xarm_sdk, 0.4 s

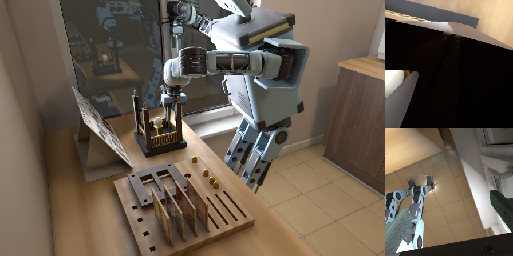R 259 -399 346, 0 0 -100, 0 -100 0, 110. L 389 -35 106, 11 2 -99, -99 -12 -11, 28. Base. Camera 673 1187 757, -26 -83 -49, -95 31 -1
right.set_servo_cartesian([258.9, -399.2, 345.9, -179.9, 0.1, 0.0])
right.set_gripper_position(850)
left.set_servo_cartesian([389.0, -34.9, 105.5, -173.7, 0.1, -82.8])
left.set_gripper_position(215)
base.move(0.0, 0.0, 0.0)

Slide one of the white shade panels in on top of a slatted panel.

right.set_servo_cartesian([258.5, -399.3, 346.2, -179.9, 0.1, 0.0])
left.set_servo_cartesian([397.1, -28.3, 190.2, -173.9, 0.0, -82.8])
base.move(0.0, -0.1, 0.0)
